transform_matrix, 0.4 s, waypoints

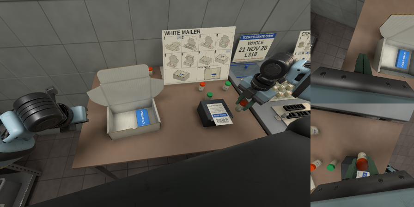R 392 -487 910, 1 0 -100, -97 -23 -1, 28. L 477 191 933, 44 -3 -90, -2 -100 2, 0. Base. Head -15 52. Camera 152 -19 1369, 60 -16 -79, -26 -97 0
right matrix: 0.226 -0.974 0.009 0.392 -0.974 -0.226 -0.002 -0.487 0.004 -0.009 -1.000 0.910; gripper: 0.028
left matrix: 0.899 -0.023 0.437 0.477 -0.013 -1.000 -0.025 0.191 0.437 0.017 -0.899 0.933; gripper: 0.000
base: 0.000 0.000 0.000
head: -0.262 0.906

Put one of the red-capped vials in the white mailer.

right matrix: 0.193 -0.981 0.007 0.404 -0.981 -0.193 -0.002 -0.417 0.003 -0.007 -1.000 0.940; gripper: 0.020
left matrix: 0.900 -0.023 0.436 0.477 -0.013 -1.000 -0.025 0.191 0.437 0.017 -0.900 0.933; gripper: 0.005
